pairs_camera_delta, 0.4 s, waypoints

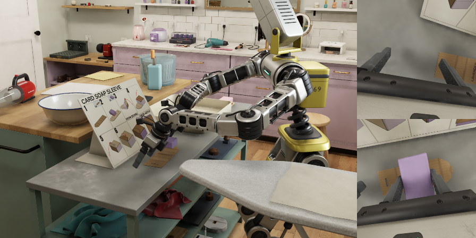R -54 88 1745, -44 78 44, 35 -30 89, 59. L -132 149 1573, -48 77 43, 36 -27 89, 110. Base. Camera 702, 0 -95 -32

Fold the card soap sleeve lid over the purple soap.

R: position x=-1 y=+2 z=+1 rotation rx=-0.1 ry=+0.0 rz=+0.0 grip=-10 | L: position x=+1 y=+0 z=+0 | base forward=+0 left=+0 turn_left=+0.0
